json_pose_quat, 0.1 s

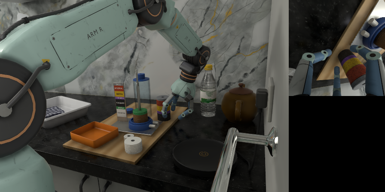R 589 -228 42, 10 33 -94, 33 88 35, 63, tips 0 -25 147, 41 23 147, -40 23 147. Base. Camera -265 -252 369, 95 16 -28, 14 -99 -7
{"arm": {"position": [0.589, -0.228, 0.042], "rotation": [0.021, 0.176, 0.968, 0.176], "gripper": 0.063, "thumb": [0.000, -0.025, 0.147], "index": [0.041, 0.023, 0.147], "middle": [-0.040, 0.023, 0.147]}, "base": [0.000, 0.000, 0.000]}

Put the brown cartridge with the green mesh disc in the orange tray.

{"arm": {"position": [0.553, -0.245, 0.050], "rotation": [0.024, 0.175, 0.968, 0.179], "index": [0.042, 0.023, 0.147], "middle": [-0.041, 0.024, 0.147]}}
